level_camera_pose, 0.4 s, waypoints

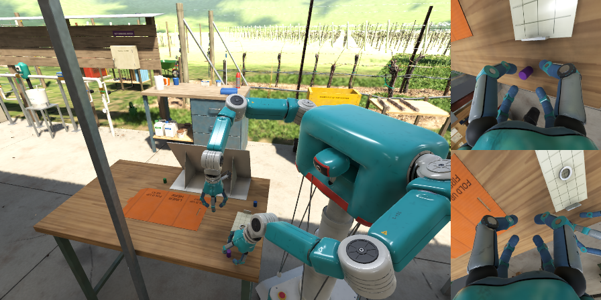R -51 637 705, 0 100 -1, -1 -1 -100, 40, tips 0 -27 123, 27 0 123, 0 27 123, -27 0 123. L 21 723 554, -46 86 22, 84 35 41, 52, tips 0 37 124, 28 0 123, 0 -28 123, -35 0 124. Base. Camera 762, 0 48 88, 100 1 0
R487659426500600499499499400040t500500500i500500500m500500500r500500500 L505681388454586522584535541052t500500500i500500500m500500500r500500500 B500500500

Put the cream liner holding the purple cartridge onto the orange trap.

R487659426500600499499499400041 L513672384456589511567525570047t500494499i501500500m500498500r505500499
